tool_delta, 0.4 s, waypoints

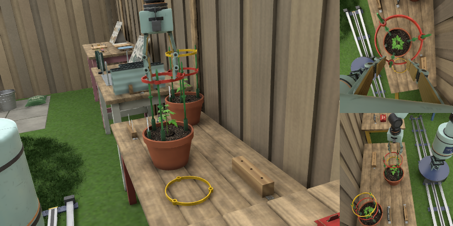R -54 264 1166, 0 100 0, 100 0 -1, 81. Base. Camera 699, -3 35 94, 100 8 0

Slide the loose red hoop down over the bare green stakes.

R500499560500500500500 B500500500
